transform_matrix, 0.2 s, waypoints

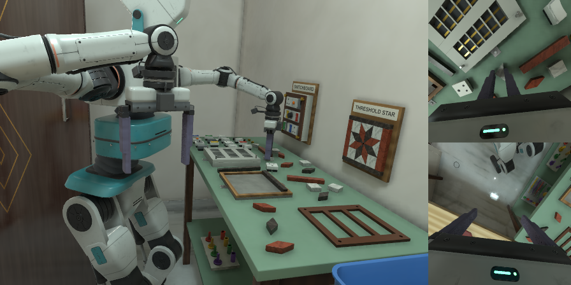R 300 -330 181, 0 0 -100, 63 78 0, 128. L 474 392 26, 0 0 -100, 1 100 0, 26. Base. Camera 594 -890 392, -27 93 -25, 95 30 6
right matrix: -0.778 0.628 0.001 0.300 0.628 0.778 -0.002 -0.330 -0.002 -0.001 -1.000 0.181; gripper: 0.128
left matrix: -1.000 0.015 0.002 0.474 0.015 1.000 -0.002 0.392 -0.002 -0.001 -1.000 0.026; gripper: 0.026
base: 0.000 0.000 0.000

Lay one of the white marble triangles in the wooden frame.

left matrix: -1.000 0.014 0.002 0.474 0.014 1.000 -0.002 0.392 -0.002 -0.002 -1.000 0.042; gripper: 0.000
